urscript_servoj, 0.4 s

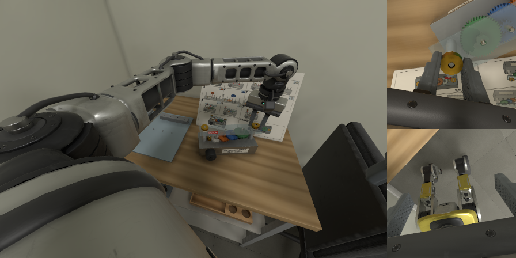R joints 111 34 -71 117 -59 108 -89, 300 -100 324, 0 0 -100, 0 -100 0, 110. L joints 88 28 -86 73 -92 92 -128, 539 155 130, 0 0 -100, -13 99 0, 27. Torso joints 431. Base. Head 45 43. Camera 99 59 459, 52 52 -68, 71 -71 0
servoj([1.9398, 0.5857, -1.2338, 2.0372, -1.0277, 1.8827, -1.5476]) # right
rq_move(0) # right
servoj([1.5419, 0.4915, -1.5067, 1.2801, -1.6101, 1.6121, -2.2268]) # left
rq_move(192) # left
set_torso([0.431])
set_base([0.000, 0.000, 0.0000])
set_head([0.7864, 0.7492])

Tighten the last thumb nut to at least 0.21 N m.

servoj([1.5435, 0.4920, -1.5098, 1.2804, -1.6080, 1.6099, -2.9086]) # left
rq_move(166) # left
set_base([0.000, 0.000, -0.0002])
set_head([0.7840, 0.7495])
